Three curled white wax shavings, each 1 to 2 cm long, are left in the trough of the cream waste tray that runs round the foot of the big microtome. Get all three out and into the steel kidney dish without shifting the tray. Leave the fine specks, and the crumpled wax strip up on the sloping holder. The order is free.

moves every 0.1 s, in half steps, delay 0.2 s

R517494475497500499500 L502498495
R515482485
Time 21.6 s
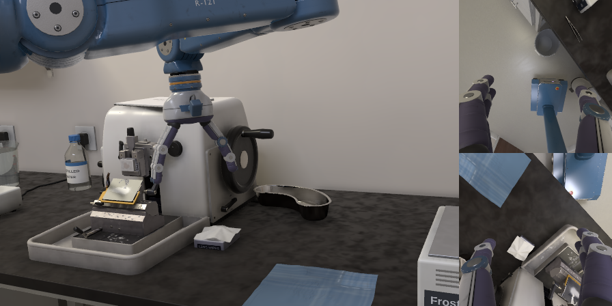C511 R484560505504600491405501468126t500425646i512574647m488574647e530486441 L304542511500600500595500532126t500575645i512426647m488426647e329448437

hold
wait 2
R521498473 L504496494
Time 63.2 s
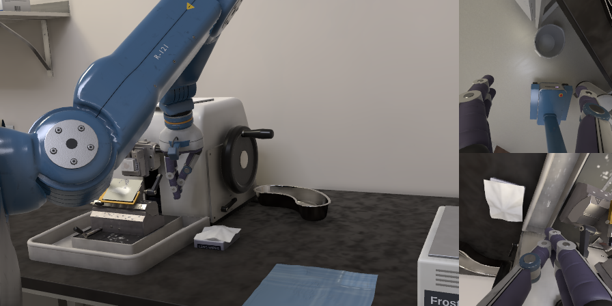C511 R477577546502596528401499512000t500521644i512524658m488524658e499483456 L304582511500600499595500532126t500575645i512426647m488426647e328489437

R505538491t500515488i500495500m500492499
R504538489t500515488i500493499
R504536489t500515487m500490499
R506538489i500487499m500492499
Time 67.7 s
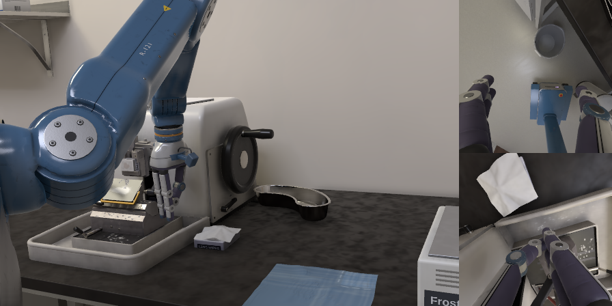C511 R468586541497600508433504426000t500516641i512520657m488519657e488484465 L304582511500600499595500532126t500575645i512426647m488426647e328489437

R505506491496480500500
R505504491497486499500t500517484
Rt500516485
Rt500517484
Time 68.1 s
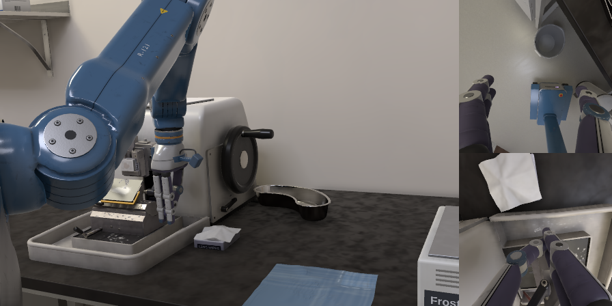C511 R468588540496600503448500415000t500517642i512520657m488520657e487485467 L304582511500600499595500532126t500575645i512426647m488426647e328489437

hold
Rt500519483
Rt500513488i500498500m500498500
Rt500495499i500513501m500513501
Rt500461509i500531498m500536497
Rt500427507i500552491m500547493
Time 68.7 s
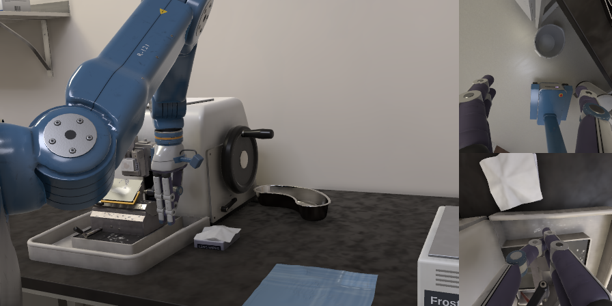C511 R468588540496600503449501414000t500517641i512520658m488520658e487486467 L304582511500600499595500532126t500575645i512426647m488426647e328489437

Rt500416500i500545490m500549488
Rt500440494i500535489m500532490
Rt500467492i500518493
Ri500507497m500508497
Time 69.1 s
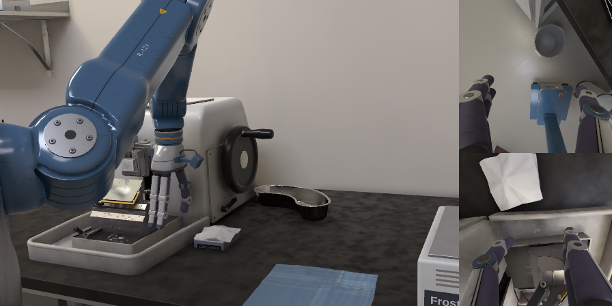C511 R468588540496600503449501414100t500444649i512561653m488561653e487486467 L304582511500600499595500532126t500575645i512426647m488426647e328489437

Rt500497499i500506497m500507497
Rt500500501i500506497m500507497
R506502493t500511503i500497497m500494498
R506510493t500517501i500495497m500491498
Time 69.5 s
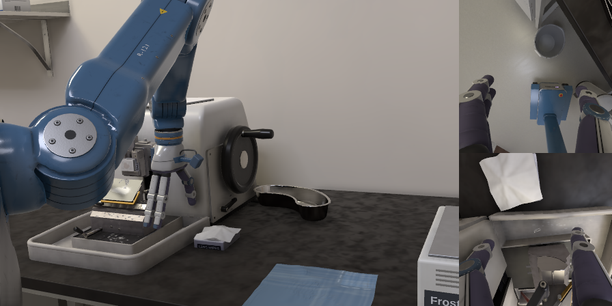C511 R468588540496600503449501414126t500424644i512568651m488571650e487486467 L304582511500600499595500532126t500575645i512426647m488426647e328489437

R506514493t500514500i500494496m500491498
R504514494t500509499m500497497
R504510494t500505500i500495498m500493498
Rt500505501i500491499m500491499
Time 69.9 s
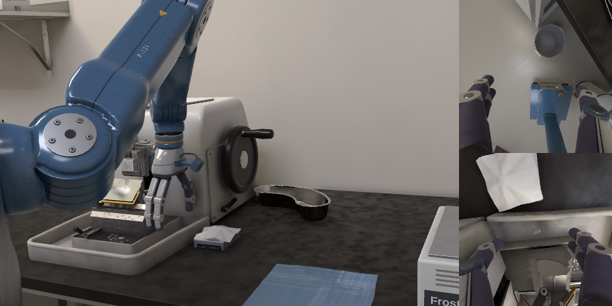C511 R468590541496600503449501414105t500440645i512562648m488562648e486486467 L304582511500600499595500532126t500575645i512426647m488426647e328489437

R506498493t500505500i500490499m500490499
Rt500506500i500489500m500489500
Rt500506500i500488498m500488497
Rt500506500i500488494m500487493
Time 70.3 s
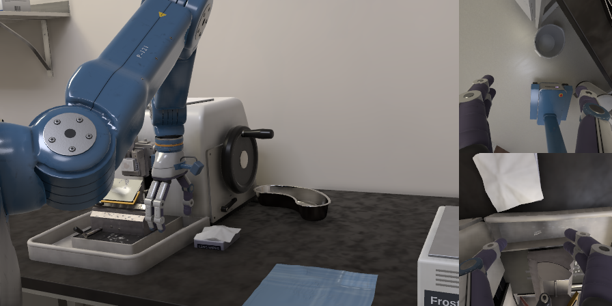C511 R468592541496600503449501414090t500445646i512553647m488553646e486487468 L304582511500600499595500532126t500575645i512426647m488426647e328489437

Rt500507500i500488489m500487488
Rt500507497i500487486m500488487
Rt500508494i500489490m500489491
Rt500508491i500490494m500490495
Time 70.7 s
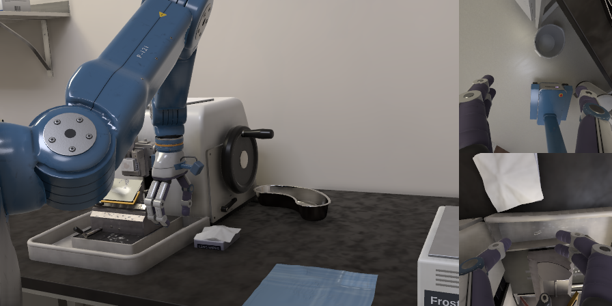C511 R468592541496600503449501414067t500453645i512537639m488536638e486487468 L304582511500600499595500532126t500575645i512426647m488426647e328489437

Rt500512487i500491498m500491498
Rt500511489i500494499m500494499
Rt500509493i500496500
Rt500506498i500498500
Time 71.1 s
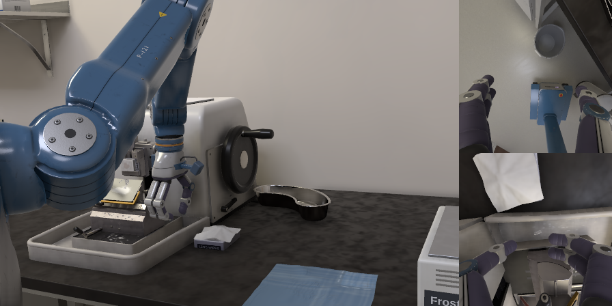C511 R468592541496600503449501414042t500466634i512525631m488524631e486487468 L304582511500600499595500532126t500575645i512426647m488426647e328489437

Rt500505500m500499500
R506496493500504500500t500505500
R508490494500510500500t500505499
R509484496502518499500t500506498i500498499m500498499
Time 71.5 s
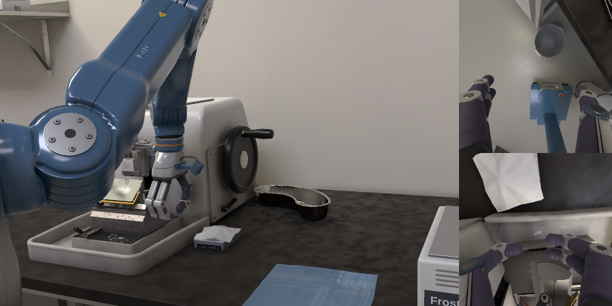C511 R468592541496600503449501414032t500474630i512522631m488522631e486487468 L304582511500600499595500532126t500575645i512426647m488426647e328489437

R510480498504524500500t500500499i500499500m500499500
R512480497506530499500t500500501m500500501
R512480497506536499500m500501500
R512480497506538499500
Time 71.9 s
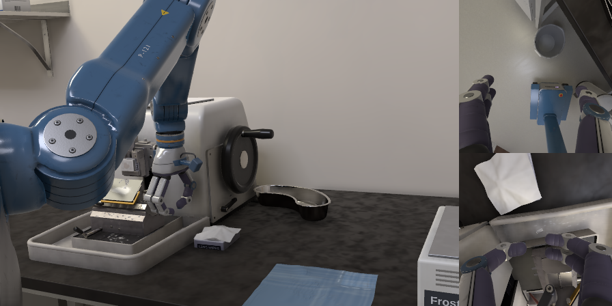C511 R469589541496600506438502422026t500478628i512521630m488521630e487486467 L304582511500600499595500532126t500575645i512426647m488426647e328489437

R512482497507538501500
R512482497507538501500
R512482497508538503500
R512482497508538503500
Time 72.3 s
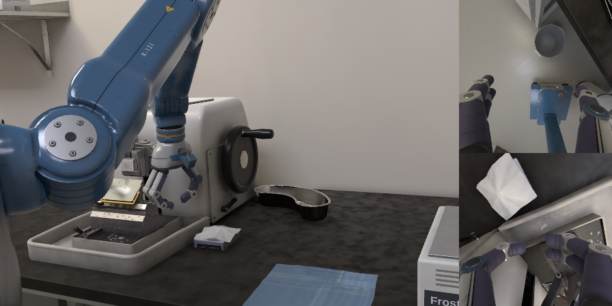C511 R470585542498599512420505441027t500477630i512521631m488522630e490484464 L304582511500600499595500532126t500575645i512426647m488426647e328489437

R512482497506538504500
R512482497506538504500
R512482497508538503500
R511482500508540503500m500501501
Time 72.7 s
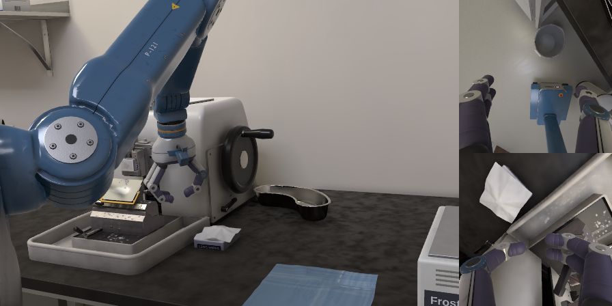C511 R471582543499599517407505463027t500477630i512521631m488521630e492483462 L304582511500600499595500532126t500575645i512426647m488426647e328489437

R510480502509538505500
R510478507508538508500
R510480509507538506500m500504502
R511484510506536504500m500506502
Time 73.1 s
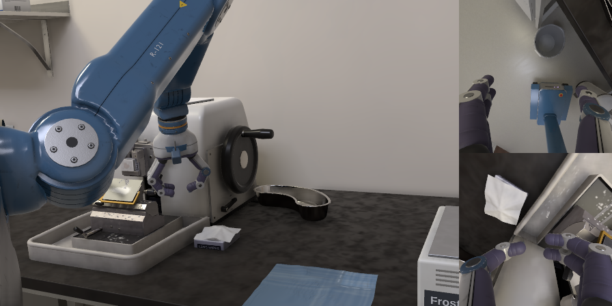C511 R473579543500597524401503488025t500477630i512521631m488518629e495482459 L304582511500600500595500532126t500575645i512426647m488426647e328489437

R510490513504530505500m500508503
R510498513502524504500m500509503
Rm500511503
R506500513m500512503
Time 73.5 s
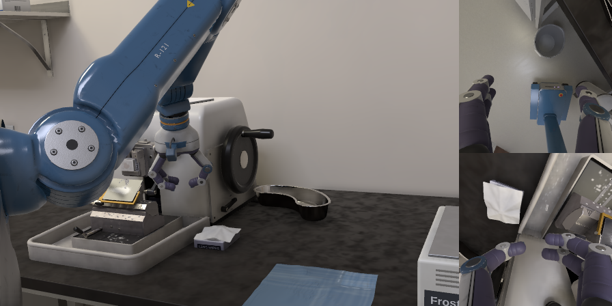C511 R474576544500596528400499506024t500477630i512521631m488516629e499482456 L304581510500600500595500532126t500575645i512426647m488426647e328489437

hold
Rm500514504
Rt500501501i500500501m500505503
Rt500511506i500497509m500507511
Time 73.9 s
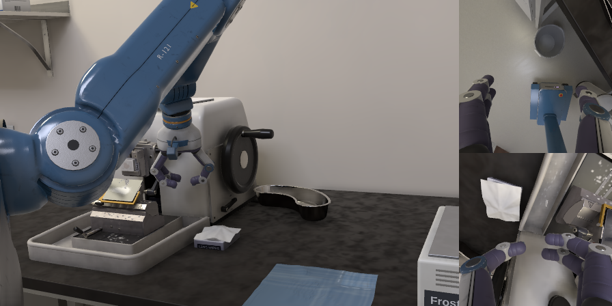C511 R475576546500595530400497509024t500478630i512521631m488516629e499483456 L304581511500600500595500532126t500575645i512426647m488426647e328489437

Rt500530510i500492519m500502521
Rt500546506i500489521m500497524
Rt500555492i500493516m500494517
Rt500539489i500491506
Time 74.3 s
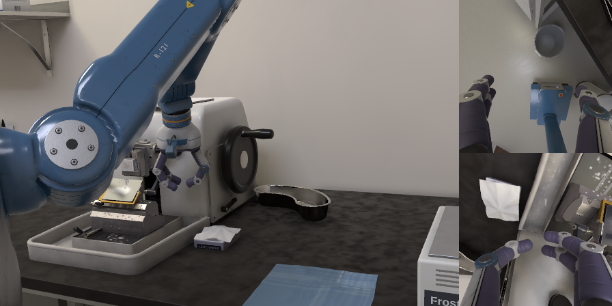C511 R475576546500596529401497511008t500494639i512520645m488517643e499482456 L304582511500600500595500532126t500575645i512426647m488426647e328489437

Ri500492501m500492501
Rt500515490i500490499m500491500
Rt500512492i500491499m500491499
R507504490t500511491i500491500m500491500
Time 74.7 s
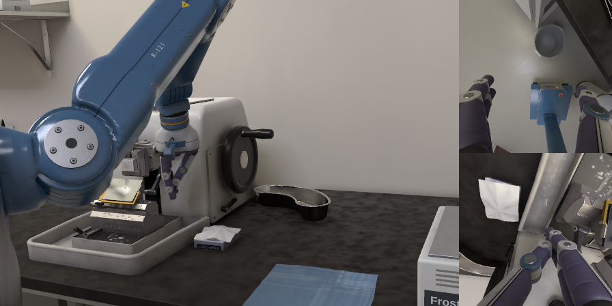C511 R474577546502596528401499511000t500523642i512524657m488524657e497482457 L304582511500600499595500532126t500575645i512426647m488426647e328489437

R508518488t500511491m500492499
R511530484m500492499
R513534481499502498500t500513489i500491499m500494500
R513534481t500514488i500490499m500493500
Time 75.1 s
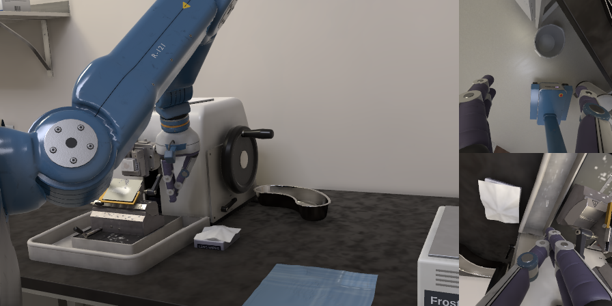C511 R475579546502596528401499511000t500521643i512525658m488524658e497483457 L304582511500600499595500532126t500575645i512426647m488426647e328489437

R512534482
R510530483t500514488i500491499m500495500
R509526485t500515487m500492499
R508524488t500520483i500491499
